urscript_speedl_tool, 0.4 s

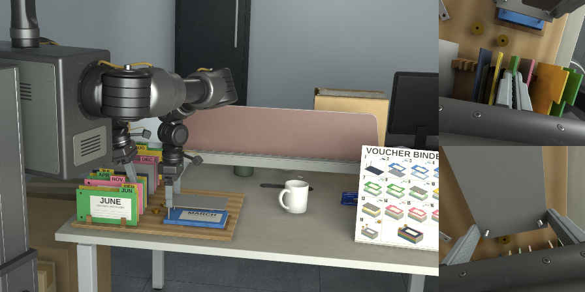R -127 654 1751, 1 100 0, -14 0 -99, 104. L -254 610 1773, 30 95 -4, -15 0 -99, 3. Base. Camera 1489, 1 27 96, 100 -3 0

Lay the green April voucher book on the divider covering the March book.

speedl(in_tool([-0.001, 0.000, 0.049, 0.00, 0.00, 0.00]), a=5) # right
rq_move(35) # right
speedl(in_tool([0.012, -0.001, -0.038, 0.00, 0.00, 0.00]), a=5) # left
rq_move(255) # left
set_base([0.000, 0.000, 0.000])
